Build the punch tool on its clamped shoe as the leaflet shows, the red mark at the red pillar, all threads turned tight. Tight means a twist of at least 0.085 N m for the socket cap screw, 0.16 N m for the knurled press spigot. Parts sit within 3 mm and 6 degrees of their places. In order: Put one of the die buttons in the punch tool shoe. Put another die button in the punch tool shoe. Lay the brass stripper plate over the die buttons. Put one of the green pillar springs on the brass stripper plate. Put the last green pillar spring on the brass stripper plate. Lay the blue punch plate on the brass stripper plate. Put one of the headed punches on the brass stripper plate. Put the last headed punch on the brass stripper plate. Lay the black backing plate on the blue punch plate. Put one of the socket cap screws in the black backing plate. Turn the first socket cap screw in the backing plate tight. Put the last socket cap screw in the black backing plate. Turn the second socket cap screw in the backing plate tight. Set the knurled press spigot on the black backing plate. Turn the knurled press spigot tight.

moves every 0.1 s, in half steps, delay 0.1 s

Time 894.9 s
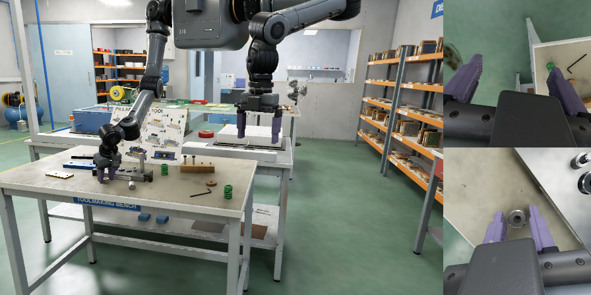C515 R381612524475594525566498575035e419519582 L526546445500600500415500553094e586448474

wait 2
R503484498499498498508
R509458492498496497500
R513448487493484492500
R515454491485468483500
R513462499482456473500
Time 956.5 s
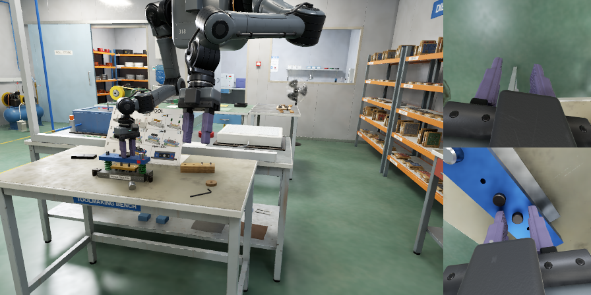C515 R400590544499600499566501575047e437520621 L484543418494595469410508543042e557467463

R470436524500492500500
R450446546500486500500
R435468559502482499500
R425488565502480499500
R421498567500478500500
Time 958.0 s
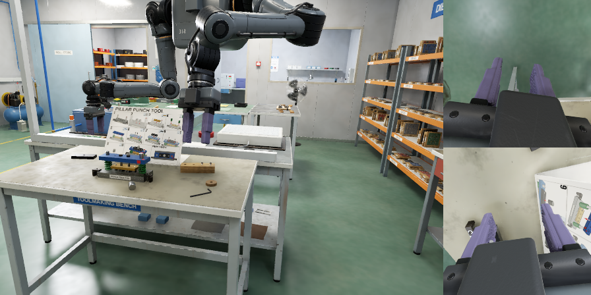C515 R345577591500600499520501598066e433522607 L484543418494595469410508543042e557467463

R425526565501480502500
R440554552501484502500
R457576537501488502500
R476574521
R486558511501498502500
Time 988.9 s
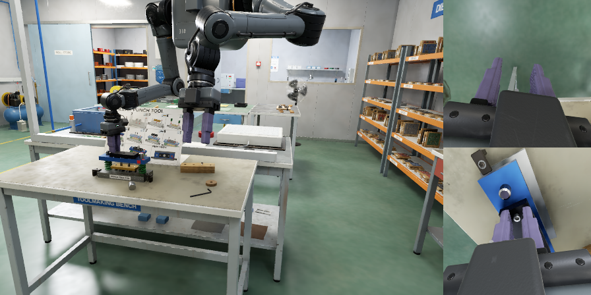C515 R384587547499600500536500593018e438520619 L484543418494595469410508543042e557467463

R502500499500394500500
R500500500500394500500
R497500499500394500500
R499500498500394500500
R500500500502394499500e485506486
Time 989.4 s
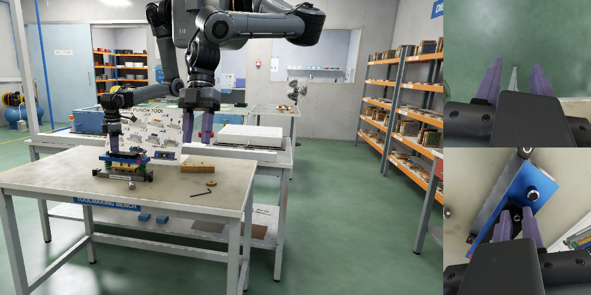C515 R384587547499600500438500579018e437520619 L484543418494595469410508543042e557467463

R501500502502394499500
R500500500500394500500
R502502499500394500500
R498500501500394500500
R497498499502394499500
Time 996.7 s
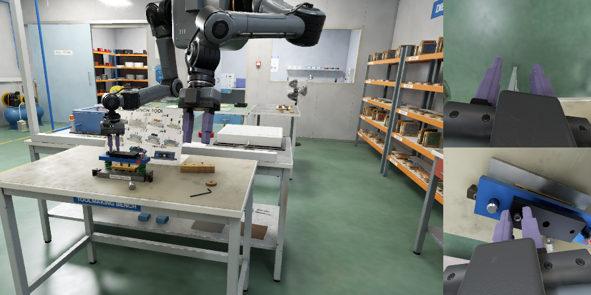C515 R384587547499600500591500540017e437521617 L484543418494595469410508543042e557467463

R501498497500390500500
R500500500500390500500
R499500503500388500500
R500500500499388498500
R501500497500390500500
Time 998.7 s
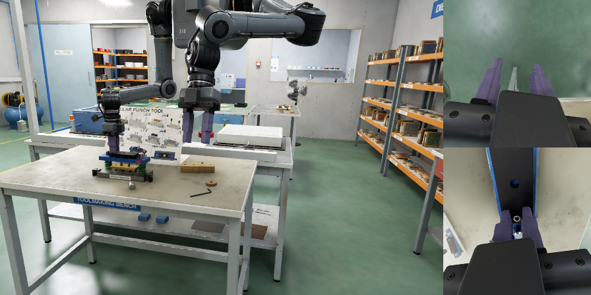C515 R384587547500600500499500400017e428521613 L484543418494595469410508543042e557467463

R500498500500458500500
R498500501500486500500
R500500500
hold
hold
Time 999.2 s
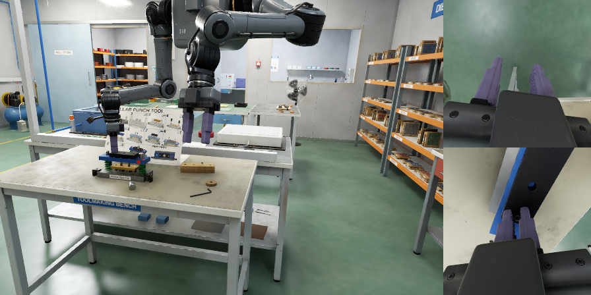C515 R384587547500600500535500406009e428521613 L484543418494595469410508543042e557467463

hold
hold
R500500500500532500500
R500500500500564500500
R500500500500586500500
R502500499500602500500
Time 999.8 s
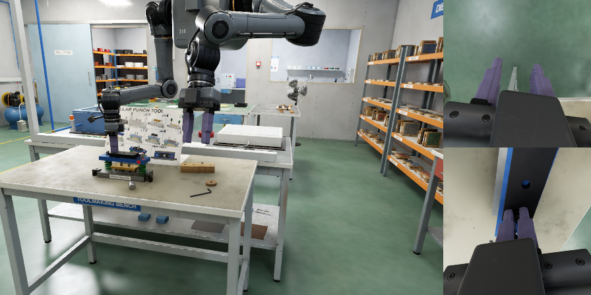C515 R384587547500600500512500401009e430521614 L484543418494595469410508543042e557467463

R502500499500608500500
R501500497500610500500
R501500497500610500500
R501500497497608499500
R499500498497608499500
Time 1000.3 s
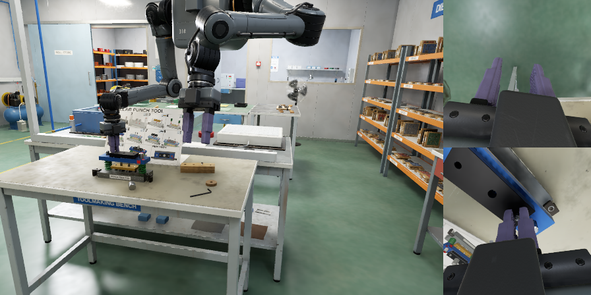C515 R384587547499600501421500439009e435520617 L484543418494595469410508543042e557467463

R499500498498610501500
R499500498500610500500
R499500498500608500500
R499500498498608501500
R499500498498608501500
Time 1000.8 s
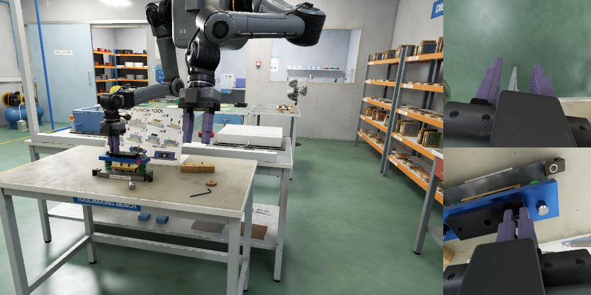C515 R384587547500600500412500548009e438520619 L484543418494595469410508543042e557467463

R499500498498608501500
R499500498498608501500
R499500498499610498500
R499500498499608498500
R499500498498608501500
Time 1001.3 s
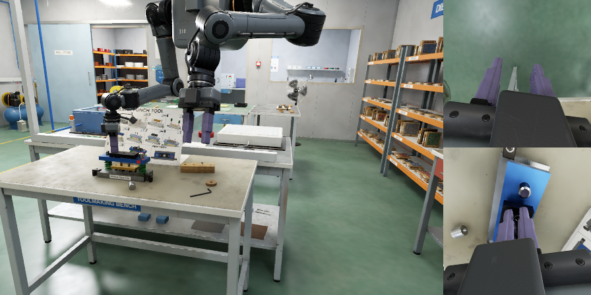C515 R384587547500600500489500599009e438520618 L484543418494595469410508543042e557467463

R499500498498608501500
R499500498500608500500
R499500498500610500500
R500500500498610501500
R500500500498608501500
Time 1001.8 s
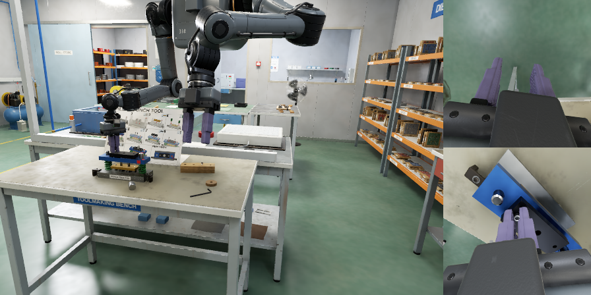C515 R384588547500600500581500559009e436521613 L484543418494595469410508543042e557467463

R500500500500608500500
R500500500500608500500e496502481
R499500498500610500500e497500499
R500500500500610500500e499500503
R501500502499610498500e502500499
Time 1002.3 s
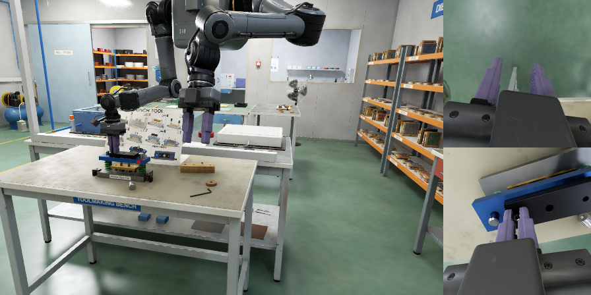C515 R384588547499600500586501450009e436521607 L484543418494595469410508543042e557467463

R500502500499608498500e502502496
R502502499500594500500
R502500499500574500510e502500487
R502500499500542500508
hold
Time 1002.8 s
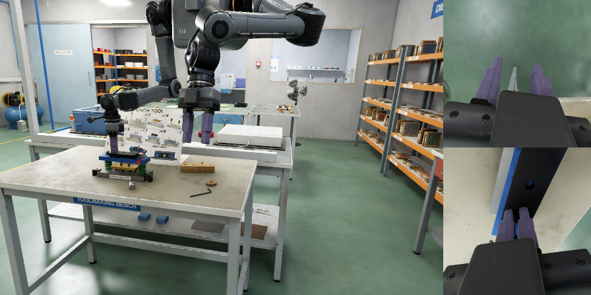C515 R384588547500600500523500403009e436521605 L484543418494595469410508543042e557467463

hold
hold
R498500501500500500500
hold
hold
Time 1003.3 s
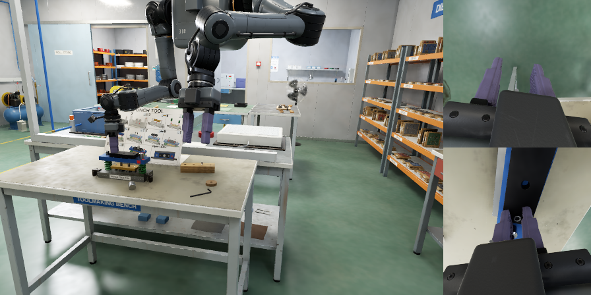C515 R384588547500600500517500401017e436521605 L484543418494595469410508543042e557467463

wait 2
R499486498e471502526
R499474498e447502548
R498468504e442498551
R501470502e451496543
R503482501
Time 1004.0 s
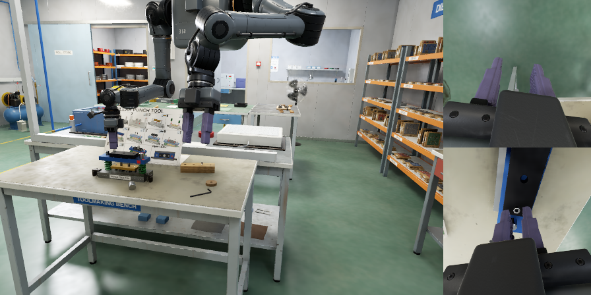C515 R384582547499600500517500401017e427522613 L484543418494595469410508543042e557467463

hold
R502498499
hold
R503500501500496500511
R528502504500482500500
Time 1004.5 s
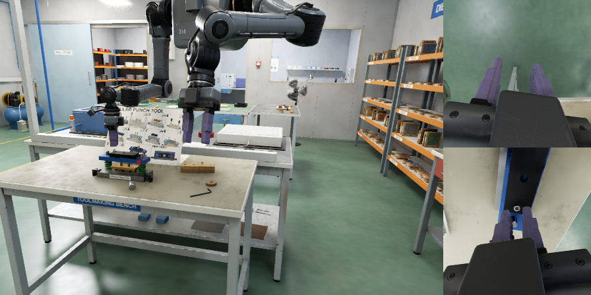C515 R384580547499600500518500402017e424521616 L484543418494595469410508543042e557467463

R558504508500464500500
R584508513500446500500
R600508515500434500500
R607508516500430500500
R609508515500430500500
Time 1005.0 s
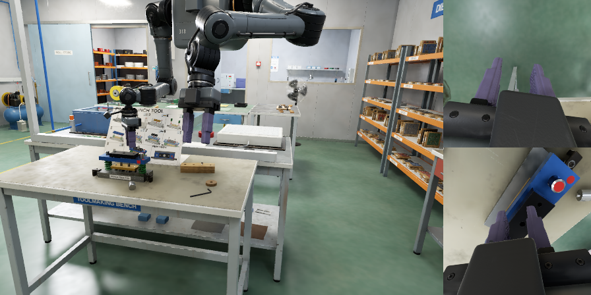C515 R405582550499600500560500420028e429519626 L484543418494595469410508543042e557467463

R609508515500430500500
R609508515500430500500
R609508515499430498500
R608508513499430498500
R610506514502430499500
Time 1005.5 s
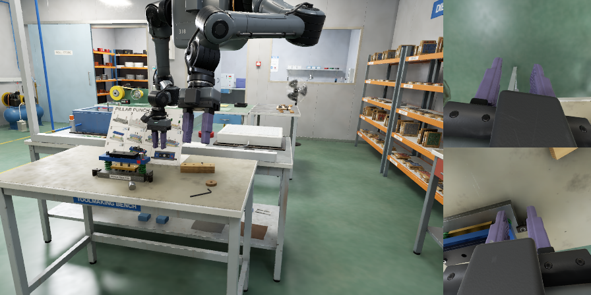C515 R435585555499600500597501475028e423516636 L484543418494595469410508543042e557467463

R608506513502430499500
R606508514499430498500
R611508516499430498500
R610506514502430499500
R604506511502432499500
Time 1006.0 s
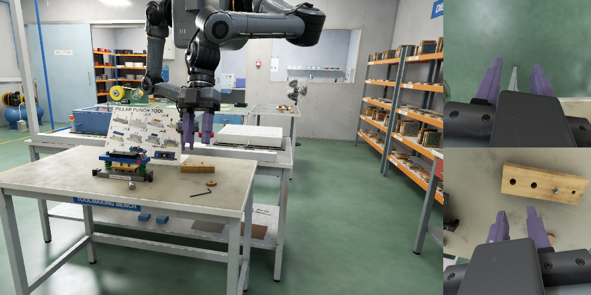C515 R465587560499600500591501542028e411518624 L484543418494595469410508543042e557467463

R587504509501444497500
R565502508501460497500
R536502502500478500500
hold
hold
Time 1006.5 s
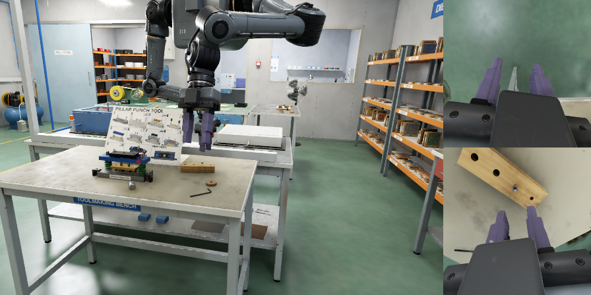C515 R483588562499600500567501574028e415521613 L484543418494595469410508543042e557467463

hold
R494518506
R487538513
R482552517
R483558515
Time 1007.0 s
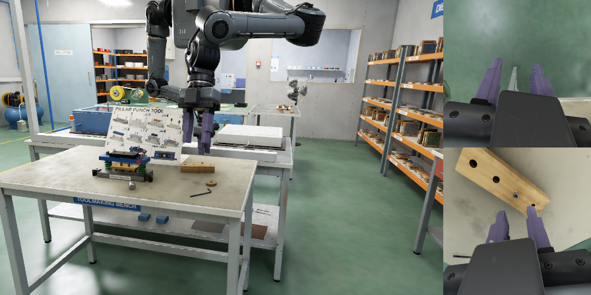C515 R481594564499600500567500574028e418520618 L484543418494595469410508543042e557467463

R492550510
R498538504
R497524499
R499512498
R500506500
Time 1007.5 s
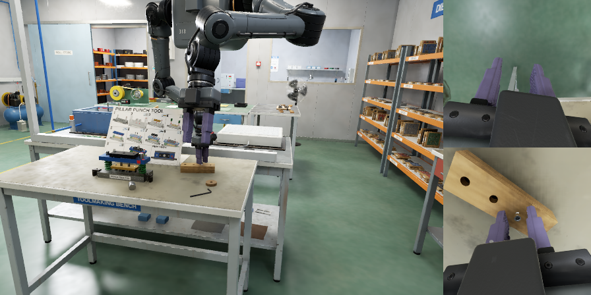C515 R479605566499600500568501574028e425519627 L484543418494595469410508543042e557467463

hold
hold
R500498500500500500472
hold
hold
hold
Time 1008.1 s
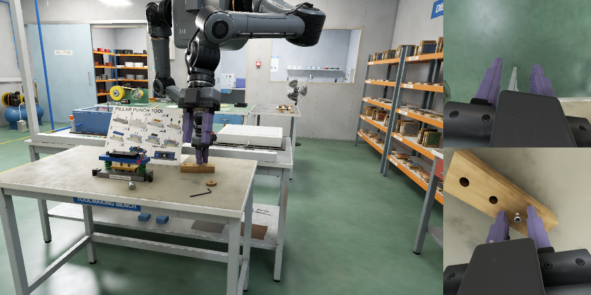C515 R479605566499600500568501574028e425519627 L484543418494595469410508543042e557467463

hold
hold
hold
hold
R500472500
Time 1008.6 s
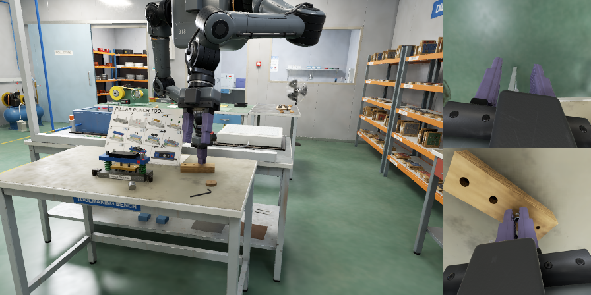C515 R479605566499600500568501574009e425519627 L484543418494595469410508543042e557467463

R499442498500498500500
R490420494500488500500
R480410493500476500500
R462424490503456501500
R445446486503436501500
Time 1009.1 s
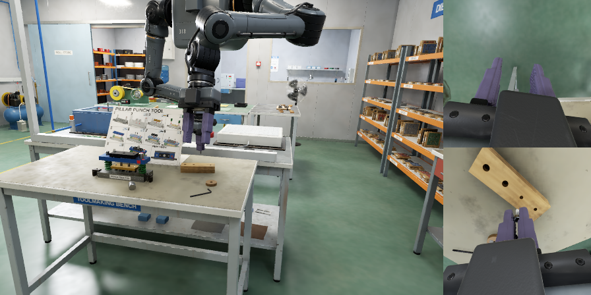C515 R476586565500600499557501582009e412520618 L484543418494595469410508543042e557467463

R440468484501426502500
R439484483500426500500
R440494482500426500500
R440498482500426500500
R439500480500426500500
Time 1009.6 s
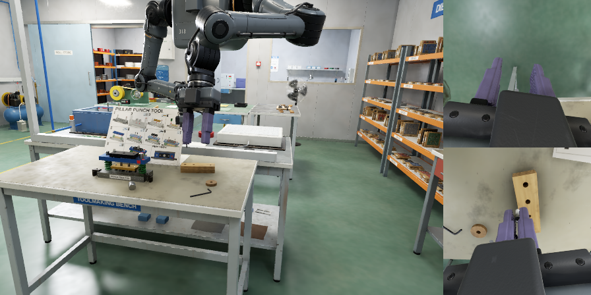C515 R460580560500600500490500600009e402516625 L484543418494595469410508543042e557467463

R439500483501426502500
R439500483499424503500
R437500479498424501500
R439500480500426500500
R440500482500426500500
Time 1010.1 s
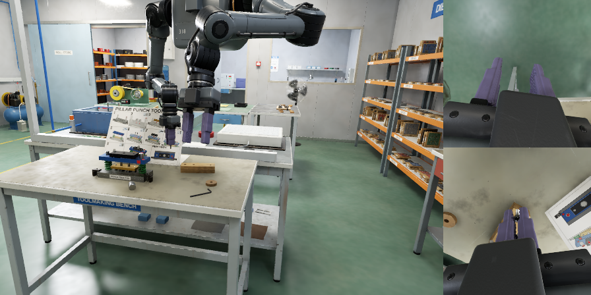C515 R442580555500600500427500568009e411513638 L484543418494595469410508543042e557467463

R438500481500426500500
R438500481501426502500
R440500482499426503500
R438498481498424501500
R439498483500424500500
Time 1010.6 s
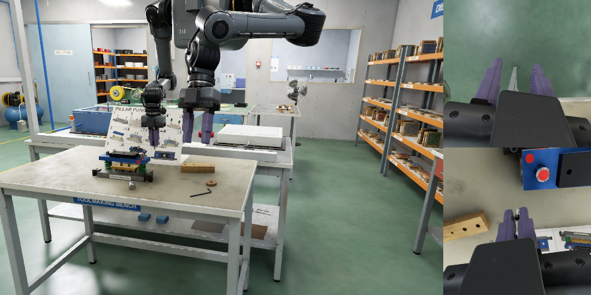C515 R424580549500600499400500495009e430514639 L484543418494595469410508543042e557467463

R440500482501426502500
R439500480501426502500
R440498482500428500500
R451500485500440500500
R465500488501456502500
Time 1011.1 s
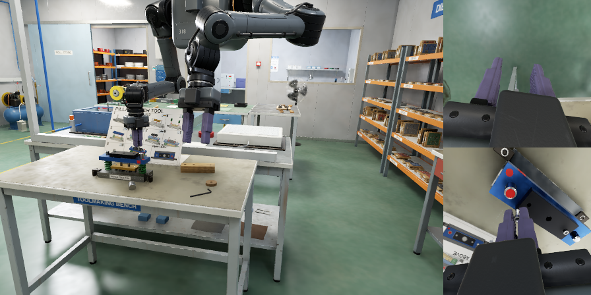C515 R409580544501600499422500438009e439517629 L484543418494595469410508543042e557467463

R481498495501476502500
R495500499
R500500500
hold
R502502499
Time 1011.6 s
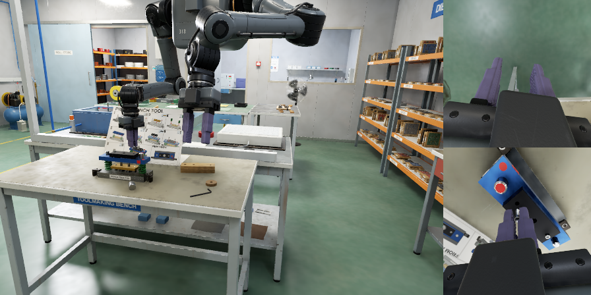C515 R406580543500600500432500426009e440519624 L484543418494595469410508543042e557467463

R504510495502500499500
R505518492503498501500
R503518494
R500514500502500499500
hold
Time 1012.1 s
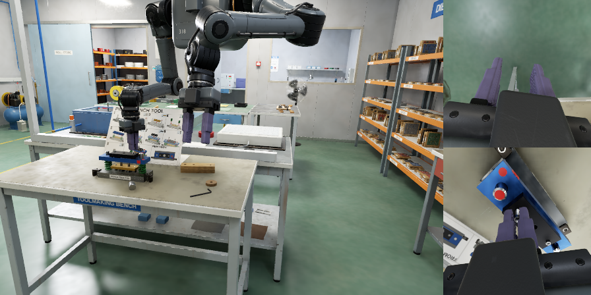C515 R406583542500600502433501426009e436519624 L484543418494595469410508543042e557467463

hold
R500500500
hold
R500502500
R500508500
R500514500
R500514500
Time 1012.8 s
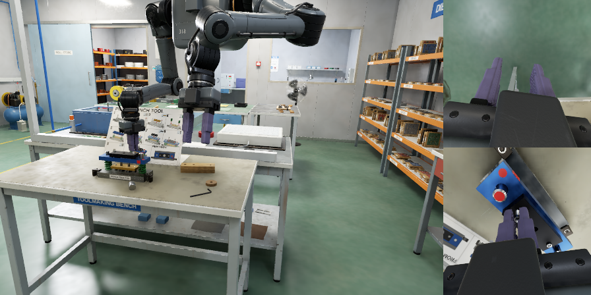C515 R407585542500600502433502426009e435519624 L484543418494595469410508543042e557467463

R500512500
hold
hold
R499502498500530500500
R499502498500562500500
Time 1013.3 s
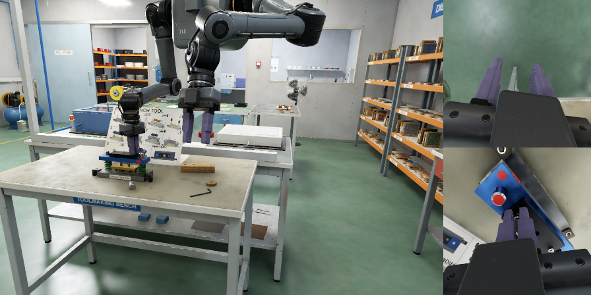C515 R407587542500600502433502426009e434519624 L484543418494595469410508543042e557467463

R499502498498584501500
R497502499498598501500
R497502499500606500500
R497502499500608500500
R497502499498608501500
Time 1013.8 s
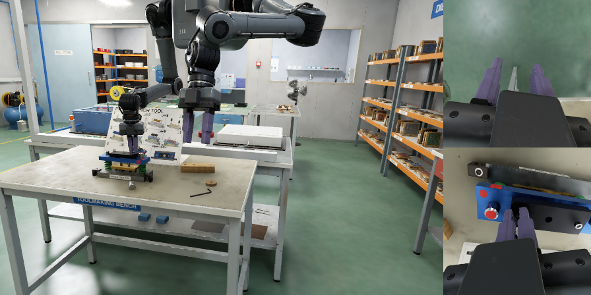C515 R406587542501600501400501497009e436519625 L484543418494595469410508543042e557467463

R497502499498606501500
R497502499498606501500
R497502499498608501500
R497502499498608501500
R497502499500606500500
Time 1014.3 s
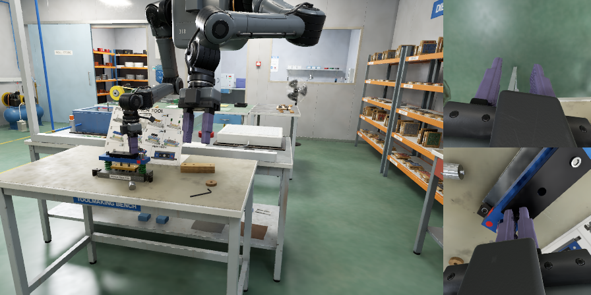C515 R406587542501600499445501584009e436518626 L484543418494595469410508543042e557467463

R496502500499606498500
R497502502498608501500
R498502501498608501500
R498502501500608500500e502502487
R498502501500608500500
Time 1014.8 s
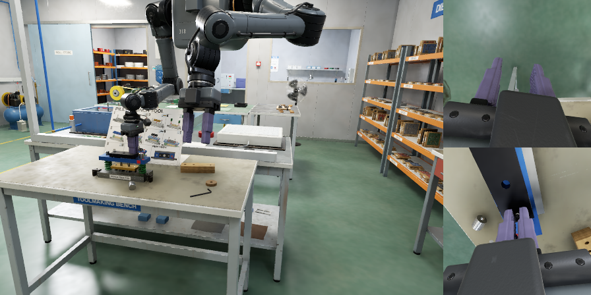C515 R406587542500600498542502591009e437519623 L484543418494595469410508543042e557467463

R498502501500606500500
R498502501500606500500
R498502501500606500500e503506473
R498502501500606500500e498504485
R498502501500608500500e492502495
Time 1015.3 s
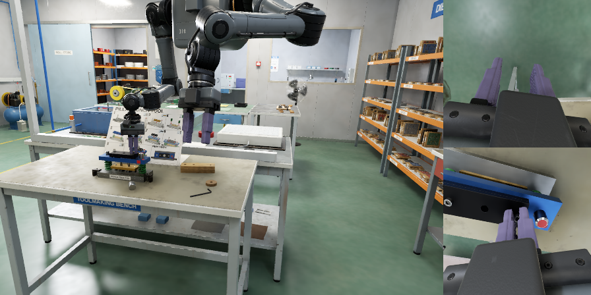C515 R406587542498600499600502501009e436520617 L484543418494595469410508543042e557467463

R500502500500608500500e490502499
R500502500500604500500e490502494
R500502500500590500500e493502492
R500502500500572500510
R500502500500542500509
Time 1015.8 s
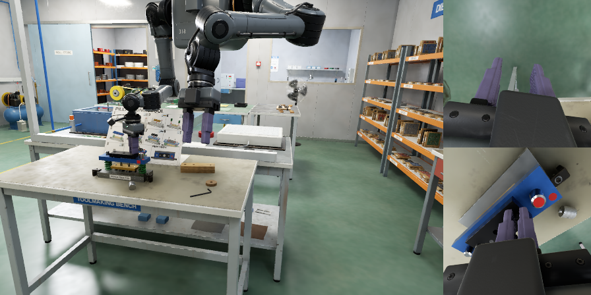C515 R407587542498600500566501425009e433521616 L484543418494595469410508543042e557467463

hold
hold
hold
R500500500
hold
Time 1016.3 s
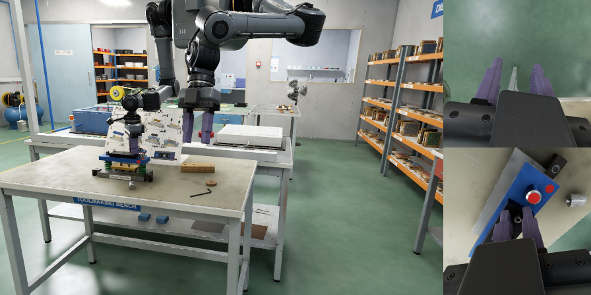C515 R407587542498600501551502414018e434521614 L484543418494595469410508543042e557467463

hold
R500500500500470500500
R500500500500436500500
R500500500500412500500
R499498498500396500500
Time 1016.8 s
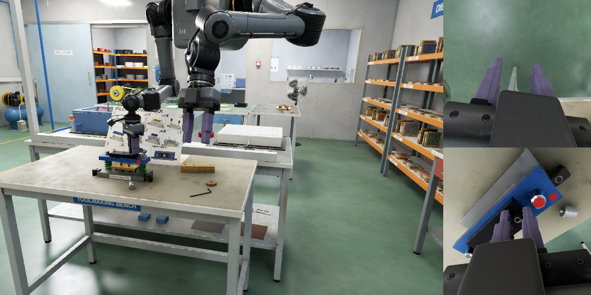C515 R407587542498600500576502435018e434521617 L484543418494595469410508543042e557467463

R500498500500390500500
R500500500500390500500
R500500500499390498500
R502500499501390497500
R502498499502390499500
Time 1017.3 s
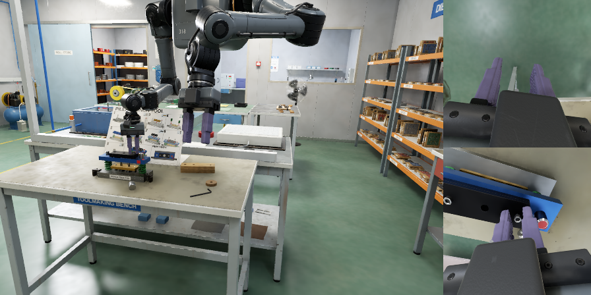C515 R406587542499600499594501534018e434519624 L484543418494595469410508543042e557467463

R500500500500388500500
R500500500500388500500
R500500500500390500500
R498500501500390500500
R500500500502390499500
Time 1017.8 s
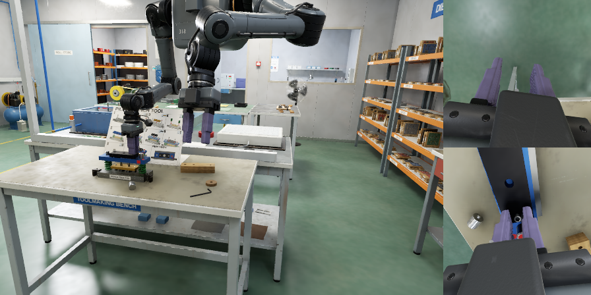C515 R406587542499600500514501599018e434518627 L484543418494595469410508543042e557467463

R502500499502390499500
R500500500500390500500
R500500500500390500500
R500500500500390500500
R501500497500388500500
